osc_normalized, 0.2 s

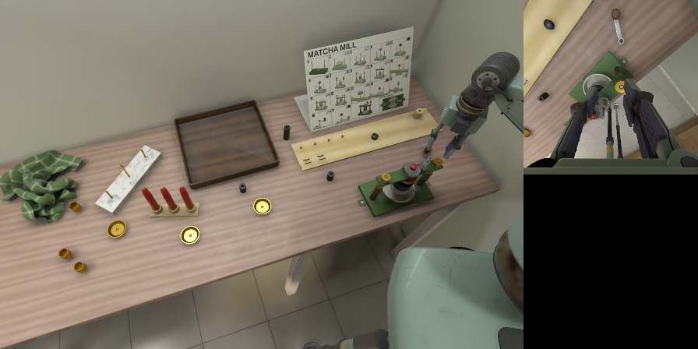R 616 -39 204, -5 1 -100, -33 -94 0, 39. Base. Camera 30 364 941, 50 8 -86, 14 -99 -1

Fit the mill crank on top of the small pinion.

[0.141, -0.113, -0.207, 0.011, 0.049, 0.170, 0.35, 0.000, 0.000, 0.000]
